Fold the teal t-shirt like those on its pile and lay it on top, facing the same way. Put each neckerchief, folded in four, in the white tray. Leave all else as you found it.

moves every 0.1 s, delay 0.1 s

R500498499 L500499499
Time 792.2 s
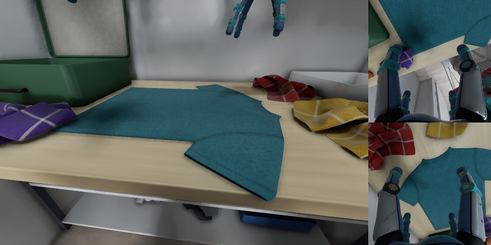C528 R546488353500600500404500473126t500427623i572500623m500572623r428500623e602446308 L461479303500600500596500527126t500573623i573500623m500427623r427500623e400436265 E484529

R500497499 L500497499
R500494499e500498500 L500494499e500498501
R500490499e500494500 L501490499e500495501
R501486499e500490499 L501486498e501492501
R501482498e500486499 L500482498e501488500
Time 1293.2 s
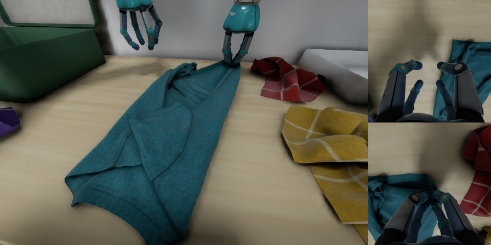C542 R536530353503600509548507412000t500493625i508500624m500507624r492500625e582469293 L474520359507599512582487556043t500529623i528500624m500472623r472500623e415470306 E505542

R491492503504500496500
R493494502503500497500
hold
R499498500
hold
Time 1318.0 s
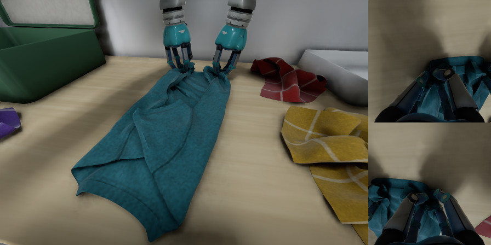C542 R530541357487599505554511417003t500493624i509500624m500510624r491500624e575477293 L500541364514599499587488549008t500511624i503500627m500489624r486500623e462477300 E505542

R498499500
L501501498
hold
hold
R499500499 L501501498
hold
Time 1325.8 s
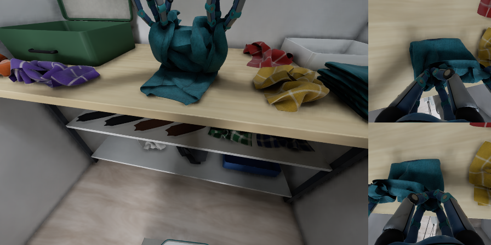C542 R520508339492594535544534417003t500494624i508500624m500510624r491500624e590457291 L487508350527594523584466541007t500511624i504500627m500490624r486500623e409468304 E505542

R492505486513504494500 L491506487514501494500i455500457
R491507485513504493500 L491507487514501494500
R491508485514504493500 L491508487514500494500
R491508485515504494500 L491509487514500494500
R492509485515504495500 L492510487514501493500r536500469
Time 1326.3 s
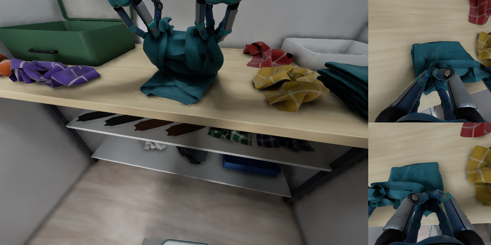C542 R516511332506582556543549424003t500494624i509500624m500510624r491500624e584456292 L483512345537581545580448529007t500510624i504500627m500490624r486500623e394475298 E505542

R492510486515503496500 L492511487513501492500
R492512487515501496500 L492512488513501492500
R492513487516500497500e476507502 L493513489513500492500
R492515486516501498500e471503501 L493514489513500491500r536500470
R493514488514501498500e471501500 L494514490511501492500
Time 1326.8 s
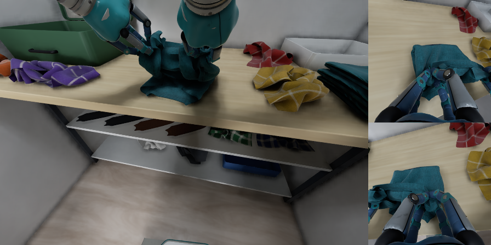C542 R511518325514562577544566439002t500494624i509500624m500510624r491500624e572460294 L479518339548562562571431513007t500510624i504500627m500490624r487500622e383486288 E505542

R494512491510500499500e476501499 L496512491509501494500
R496511493508500499500e479503498 L501510491507502496500e500544473
R497511493507501499500e479504498 L499510492506501497500e510571456
R495514492507501499500e476505497 L494515493506500496500e520580441
R495516492507500500500e475506496 L493517494506500497500e525567440
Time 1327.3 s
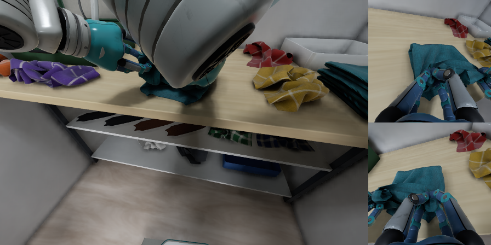C542 R508525321515545588545576453002t500495624i508500624m500510624r491500624e558461293 L477525334556545570563422500007t500510624i504500627m500490624r487500622e380510271 E505542

R497513494506500500500e479505496 L495515495505500498500e522544454
R498509495e485504496 L497511496503500498500e515525470
R499504497501500500500
R500501499i462500463 L500501499501499500500
L500499499
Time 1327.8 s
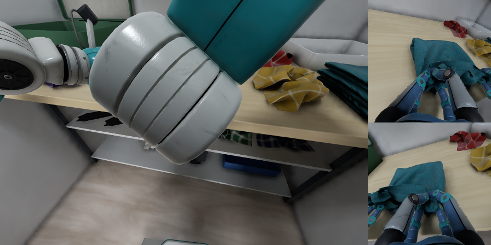C542 R507531318516537591545579460002t500495623i508500624m500510624r491500624e549463292 L475531332557538573559420495007t500510624i504500627m500490624r487500622e389531251 E505542

hold
hold
hold
hold
hold
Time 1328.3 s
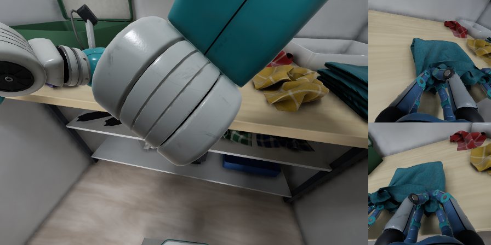C542 R507532318516538591545579460002t500495623i508500624m500510624r491500624e549464292 L475531332557538573560420495007t500510624i504500627m500490624r487500622e390532250 E505542

R501495501e500494500 L501495501
R502490504499500500500e501485500 L502491504499500501500
R503486507497500501500e501477499 L504486506498500503500
R504483509496501501500 L505483508498499504500
R506482511495501501500e504468497 L506481511497499504500
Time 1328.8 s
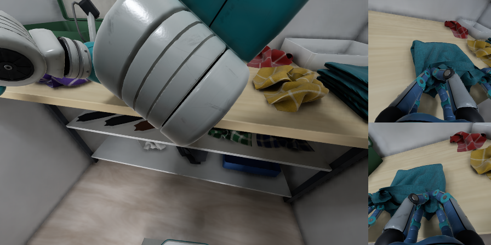C542 R507529320515540591545579458002t500495623i508500624m500510624r491500624e549458292 L475529334556540573561421496007t500510624i504500627m500490624r487500622e390530254 E505542

R507482513495500501500 L506481513496499504500
R507481515495500500500 L506481515497499504500
R508482517495500501500 L508482517497499503500
R510483521496500501500 L510483520497500503500
R511484523495500501500 L511484523496500503500
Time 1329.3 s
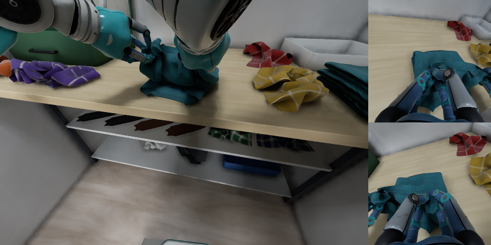C542 R511519328515548586544575450002t500495623i508500624m500510624r491500624e556444291 L479519342551548571567426502007t500510624i504500627m500490624r487500622e396525270 E505542

R510485521495500501500 L510486521496500503500
R508488517496500501500 L508488517497500502500
R504495509499500500500 L504495509
R500503501502500500500 L500503501502500499500
R498514495504500499500e488510502 L497514494504500498500
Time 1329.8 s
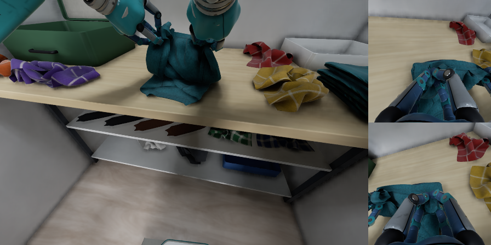C542 R516514338515554583543572445002t500495623i508500624m500510624r491500624e565440290 L484514352549554568570429506007t500510624i504500627m500490624r487500622e403518281 E505542

R496522491506500499500 L496522490505500497500
R495524489506500499500 L495525490505500496500
R496524490506500499500 L496524491505500496500
R497520492505500499500 L497520492505500497500
R497518493504500499500 L497518493504500498500
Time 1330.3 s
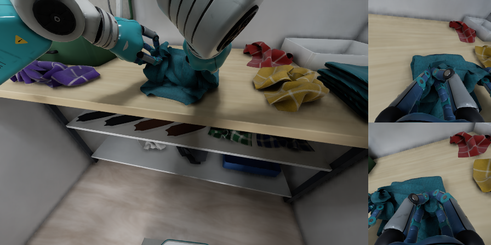C542 R514525334516546588544576452002t500495623i508500624m500510624r491500624e557449292 L482525348552546572566424500007t500510624i504500627m500490624r487500622e399526270 E505542

R498513495504500499500 L497513495503500498500
R498509496 L498509496
R499504497 L499504497501500499500
hold
hold
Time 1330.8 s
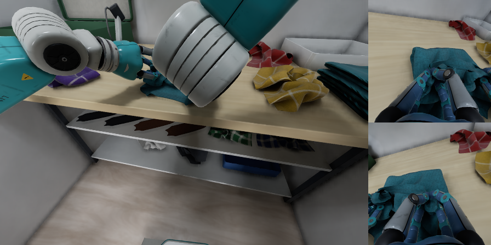C542 R513532332516541590545578456002t500495623i508500624m500510624r491500624e553456292 L481532346554541574563422497007t500510624i504500627m500490624r487500622e398530263 E505542

hold
R501494501499500501500 L501494501498500501500
R501488502496499501500 L501488502496500502500
R502482502494499502500 L501482503494501503500
R502478503492499503500e515474498 L502477504493501504500
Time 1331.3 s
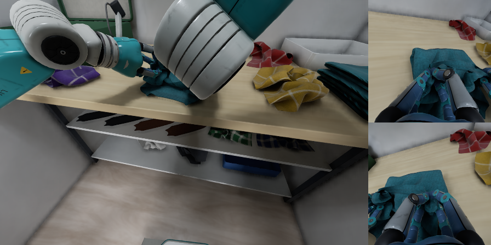C542 R513530332515544589544577455002t500495623i508500624m500510624r491500624e555454293 L481530346553544573564423499007t500510624i504500627m500490624r487500622e398529265 E505542

R503475505490499503500e519472497 L503474505491501505500
R503473507489499503500 L504473506489501506500
R504473509488499504500 L504472509489501506500
R505473510487499504500 L504473511489501506500
R505474512486499504500 L505474513488501506500
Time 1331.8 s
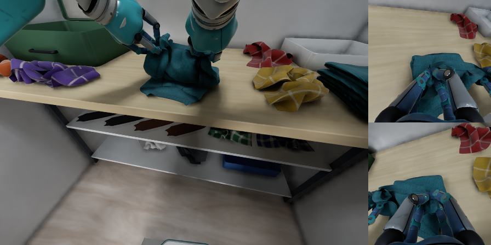C542 R515518336510560579541570441002t500495623i507500624m500510624r491500624e566440291 L483518350549561562571431511007t500510624i504500627m500490624r487500622e401517282 E505542

R506475514487499504500 L506475514488501506500
R506477514488499504500 L506477514489501506500m500537465
R505480513490499504500 L506479513490501505500
R504484511492499503500e509493496 L504484510492501504500
R504489508494499502500 L503489508495500503500
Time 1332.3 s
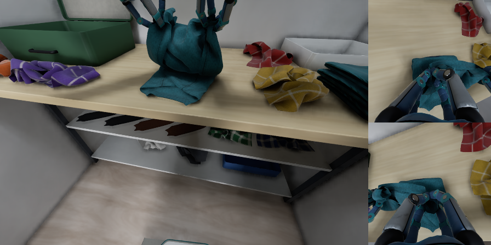C542 R517506343504577563537558427001t500496623i508500624m500510624r491500624e578433288 L486506357543578546579443523007t500510624i504500627m500490624r487500622e411500297 E505542

R502493504t500527477 L501494504498500502500
L501497500
hold
hold
hold
hold
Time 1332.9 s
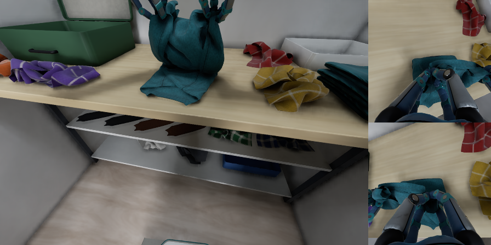C542 R519503345502581559537554424001t500496623i508500624m500510624r491500624e579432287 L487503359540581543581446525007t500510624i504500627m500490624r487500622e414496299 E505542

hold
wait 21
R501495502 L501494503
R502490507499500500500 L502490507499500500500
R504486513 L504486511
R506484516499500500500 L505484515499500501500
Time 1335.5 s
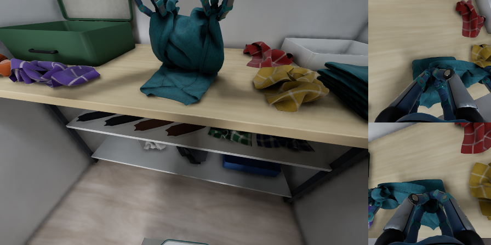C542 R519502347502581559537554424001t500496623i508500624m500510624r492500624e579432287 L487502361541581542581447525007t500510624i504500627m500490624r487500622e415494300 E505542

R508484519498500500500 L507484519
R509486522 L508486521499500501500
R509491523499500500500 L508490522
R508494524 L508494523500500501500
R509497524 L509497523
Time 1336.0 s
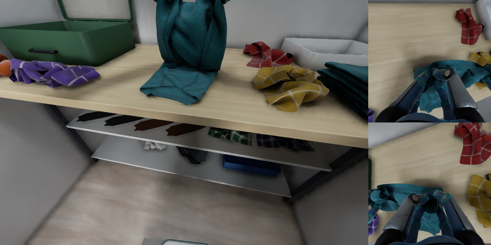C542 R523495358502583556537552423002t500496623i508500624m500510624r492500624e580433287 L491495372539583540581448526007t500510624i504500627m500490624r487500622e424484305 E505542

R510500524 L509499523
R509502523 L508501522
R508503521 L508502520
R507502516 L506503515
R506502510 L504502510
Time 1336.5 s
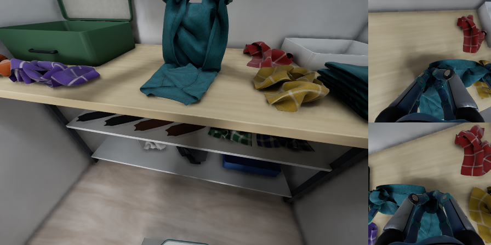C542 R528496372502583556537552423002t500496623i508500624m500510624r492500624e577439290 L496496385539583540582449526007t500510624i504500627m500490624r487500622e436474307 E505542

R502501504 L502501505
hold
hold
R500498499
hold
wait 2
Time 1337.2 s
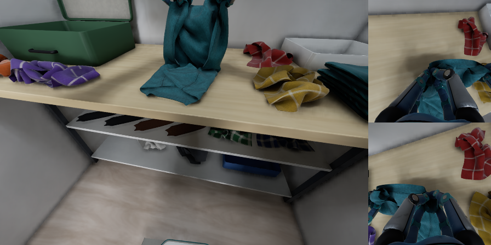C542 R530497375502583556537552423002t500496623i508500624m500510624r492500624e576441291 L497497388539583540582449526007t500510624i504500627m500490624r487500622e440472307 E505542

R498498495 L498498495
R496499490501500500500 L496498490502500500500
R494499485502500499500 L494499485503499499500
R493498481503500498500 L493499481503499499500e477524496
R492498477504501497500e501484494 L492500478504500499500
R491500475504501497500 L491500476505500499500
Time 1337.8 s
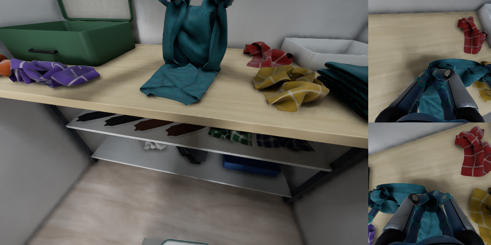C542 R527497369503581559537553424002t500496623i508500624m500510624r492500624e578438289 L495497382539581544581447525007t500510624i504500627m500490624r487500622e431480306 E505542

R490500475504501498500 L490500475505499499500
R491501476504501498500 L491501476504499498500
R491503476504501498500 L492504477504500497500
R490505476505500499500 L492506477505500497500
R491508476506500499500 L491508477505500497500
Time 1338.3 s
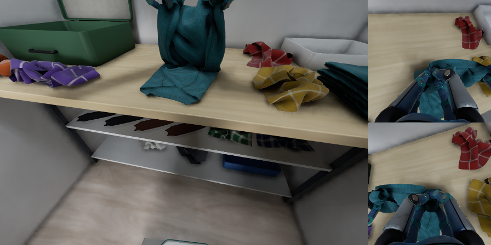C542 R522498356508575565538558428002t500496623i508500624m500510624r492500624e577432287 L490499369542575551579442521007t500510624i504500627m500490624r487500622e417492302 E505542

R492510477506500499500 L492510477504500496500
R492512478506500499500 L492512479504501496500
R492514479506500499500 L492514480505501496500e484525482
R493515481506500499500e487503502 L493515481505500496500
R493516482506500499500e486506503 L493516482505500497500
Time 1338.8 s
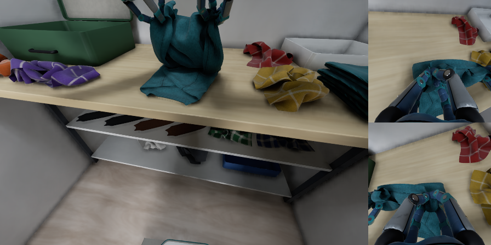C542 R518505344509567573539565435001t500496623i508500624m500510624r492500624e573432287 L485505358547567558574435515007t500510624i504500627m500490624r487500622e407504293 E505542

R493517482507500499500e486511505 L494518483505500497500
R494520483507500499500e485515506 L495520484505500496500
R495521486506500499500e483516505 L495520485505500496500
R495522487506500499500 L495521487505500496500
R496522488506500499500 L496521489505500496500
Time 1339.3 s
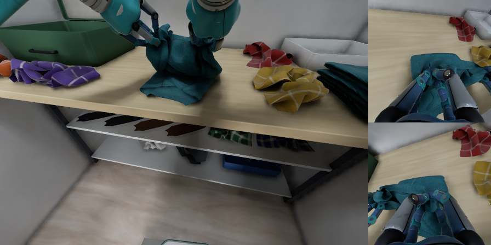C542 R514515336510558581541572444001t500496623i508500624m500510624r492500624e565438290 L482516349551558564570429509007t500510624i504500627m500490624r487500622e399516281 E505542

R497522490506500499500 L497521490505500496500
R498521492506500499500 L497521492504500497500
R498519494505500500500 L498519494503500498500
R499515496503500500500 L499515495503500498500
R499510497502500499500 L499511496502500498500
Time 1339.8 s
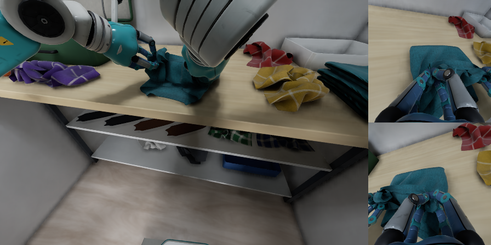C542 R512527331510549587541577452001t500496623i508500624m500510624r492500624e558449292 L480527345554549568565424503007t500510624i504500627m500490624r487500622e396525269 E505542

R499504498502500499500 L499505498
R500500499
hold
hold
hold
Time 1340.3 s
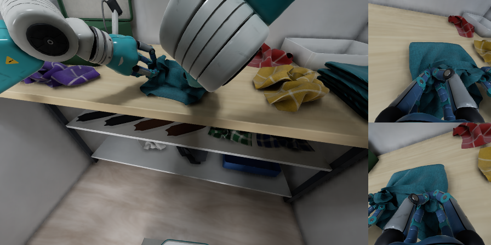C542 R512530331510547588542578454001t500496623i508500624m500510624r492500624e556452292 L480530344555547569564423502007t500510624i504500627m500490624r487500622e395527266 E505542

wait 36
Rt500524480i465500467m500463467r537500466 Lt500474480i458500462m500535469r534500473
Rt500510490i480500483m500479483r521500483 Lt500487489i477500482m500520484r520500486
Rt500489499i505500496m500502496r496500496 Lt500505498i502500493m500497497r499500498
Rt500483500i516500499m500513499r485500499 Lt500513500i519500497m500487500r490500501
Rt500480502i517500501m500514501r484500500 Lt500514501i522500496m500486500r489500501
Rt500486501i515500502m500513501r486500501 Lt500511501i521500498m500486501r489500502
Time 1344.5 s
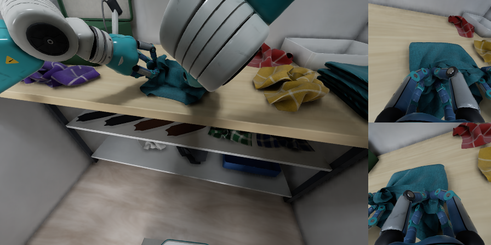C542 R512530331511547588542578454013t500487621i512500621m500514622r487500622e556452292 L480530344555547569564423502016t500515622i508500623m500486622r483500622e395527266 E505542

Rt500495501i506500501m500505501r494500501 Lt500504501i509500500m500494501r495500501
Ri501500500r499500500 Lt500500501i502500501m500499500r499500500
Rt500502500i499500500r501500500 Lt500499500i498500501m500501500r502500500
Rm500499500 Lm500501500
Rt500501500 Lr501500500
hold
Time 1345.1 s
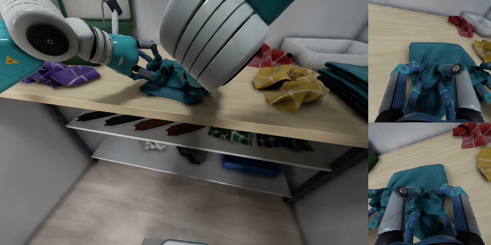C542 R512530331511547588542578454034t500476623i524500623m500524623r476500623e556452293 L480530344555547569564423502034t500524623i524500623m500476623r476500623e395527266 E505542

hold
R499499496t500497500i503500500m500503500r498500500 L499499496t500503500i503500500m500497500r497500500
R498499493 L497499493
R496499489 L495499490t500502500
R495499487e491498498 L494498487
R496498485497500500500r499500500e493497498 L494497486499500502500
R496495485495500501500 L494496486497500503500
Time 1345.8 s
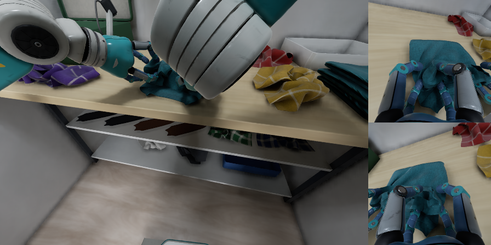C542 R511530327510547588542578454040t500473623i527500623m500527623r474500623e554452292 L478530340555547569564423502039t500527623i526500623m500474623r473500623e393527263 E505542

R497492486493500501500 L495492486494501504500
R496489487491500501500 L494489487492500506500
R496487489491500501500 L494486490493500506500
R498486491492500501500 L496485492494500505500
R499487493494500501500 L497487493495500504500
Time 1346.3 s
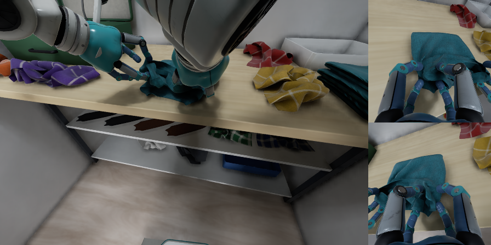C542 R509527320509559581541572443040t500473623i527500623m500527623r473500623e556447292 L475527334551559563570429509040t500527623i527500623m500473623r473500623e390523266 E505542

R499490495496500501500 L498490495496500503500
R499494497498500500500
L500497499
hold
hold
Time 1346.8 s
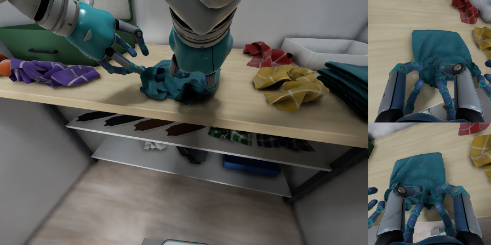C542 R508523317509564576540568438040t500473623i527500623m500527623r473500623e559444291 L474523332548564560573433513040t500527623i527500623m500473623r473500623e390520270 E505542

hold
hold
hold
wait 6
R500497499497500500500t500495500i505500500m500505500r495500500 L500497499498500501500t500505500i505500500m500495500r495500500
R500495499494500500500 L500495499496499503500
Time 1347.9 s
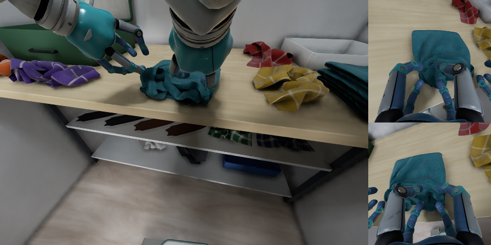C542 R508523317509564576540568438040t500473623i527500623m500527623r473500623e559444291 L474523332548564560573433513040t500527623i527500623m500473623r473500623e390520270 E505542

R501493499492500500500 L499493499494498505500
R502492499490499500500 L499493497492498507500
R502491499487499500500 L499491497490498508500
R502491498486499500500e514491498 L499490498489498508500
R501491498486499500500e513491498 L499490498489498509500
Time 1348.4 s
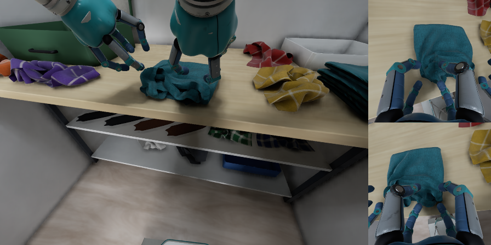C542 R509520317509576564541556428050t500469623i532500623m500532623r468500623e565440291 L473520331539576552579443523049t500532623i531500623m500469623r468500623e394515279 E505542

R501491498485499500500e513494498 L499490497489498509500e511478523
R502490498485499500500 L499490497488497509500e507472524
R502490498486499500500 L499490498488497509500e507469523
R501490498486499500500 L499490498489498508500e506470519
R502490498486499500500 L499490497489498508500e506471517
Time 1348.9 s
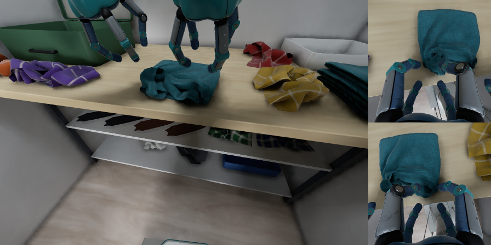C542 R510516316508591541542534416050t500468623i532500623m500532623r468500623e572437290 L472516329523591535586464537050t500532623i532500623m500468623r468500623e399502291 E505542

R502491498486499500500 L499490497490498508500e507471515
R501492498488499500500 L499491498491498507500e506474512
R501494499491499500500 L499493499493498505500e505480509
R501496499494499500500 L499495498495499504500e504487506
R500497499497500500500 Le502493503
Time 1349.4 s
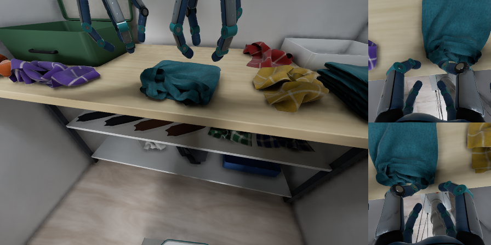C542 R510513314507598519544514411050t500468623i532500623m500532623r468500623e575439290 L471513328509598518588484545050t500532623i532500623m500468623r468500623e402487299 E505542

R500497499499500500500 L500498499
L500499499500500500500
hold
hold
hold
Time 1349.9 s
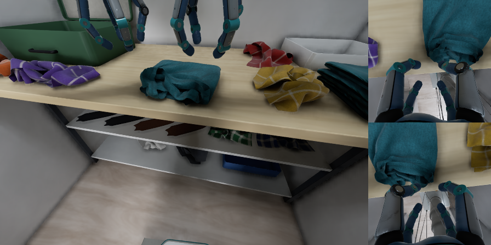C542 R510512314507599516545511411050t500468623i532500623m500532623r468500623e575439290 L471512328507598516588487546050t500532623i532500623m500468623r468500623e403485300 E505542

R501499508499500501500t500491500i508500500m500508500r492500500 L501500501t500495500i496500500m500504500r505500500
R503500518498500503500t500485500i515500500m500515500r485500500 L504501503500500499500e500495501
R505500528498500504500 L507503506499500498500t500495500i496500500m500504500r505500500e501493502
R506501534497500505500 L508504507499500498500t500496500i496500500m500504500r505500500e503494503
R505504537496499507500 L509505508499500498500t500497500i496500500m500504500e504494503
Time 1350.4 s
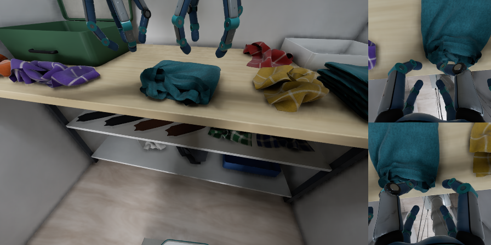C542 R512512322503599514544511411074t500456623i543500623m500543624r457500623e576442291 L473513329508598516588486546041t500527623i528500623m500472623r472500623e403484300 E505542

R505505539496499508500 L511505509499500497500t500494498i492500498m500508498r509500497e504492503
R504507538496500508500 L511505509499500497500t500499500i498500500m500502500r501500500e506496503
R503509535495500507500 L511506509499500497500t500495499i494500498m500506498r507500498
R502510531496499507500 L511506509t500502501i501500501m500499501r497500501
R501512528497499507500 L511506509500501498500
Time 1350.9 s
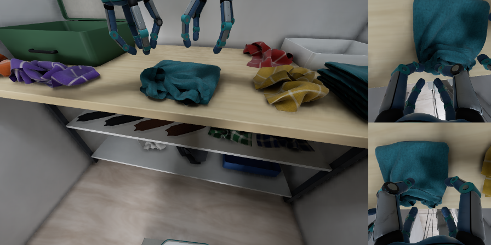C542 R514517343489599504543508410079t500454623i547500623m500546623r454500623e574453293 L479517335513598513587483546030t500522622i522500622m500478622r479500622e407482302 E505542

R500518522498500504500 L510505508499501497500
R498521517 L508505507499500497500
R497519512 L507503506
R499515508 L505501504500500499500m500499500
R500508504
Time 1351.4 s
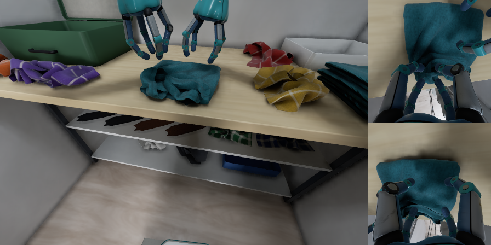C542 R513527354483599500543508410079t500454623i547500623m500546623r454500623e563465294 L484521339517598511587480546033t500524623i523500623m500477623r476500623e411483303 E505542

Li501500500
L500499499
hold
hold
R499500499 L500501499
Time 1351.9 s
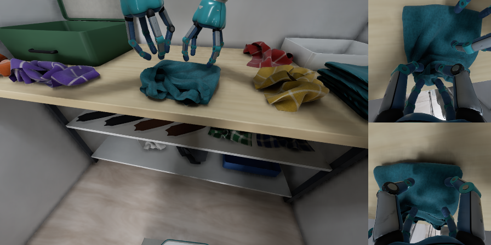C542 R513529355483599501543508410079t500454623i547500623m500546623r454500623e561466294 L485521340517598511586479546034t500524623i524500623m500476623r476500623e412484303 E505542

R499502499500500499500 L501504499
R500505499500500498500 L502507500
R500506499500500498500 L502509500
R499508499500500497500 L502511500
R499508499500500496500 L502512500
